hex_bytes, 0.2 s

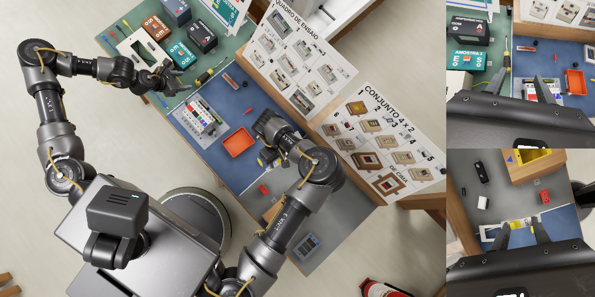R 207 1160 199, 20 94 -28, -82 0 -58, 44. L -156 1125 519, 61 71 36, 52 0 -86, 58. Base. Camera 2184, 0 98 21, 100 0 0

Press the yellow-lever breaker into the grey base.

71E8447B88F880A55BB5080080080080080080079D800800800
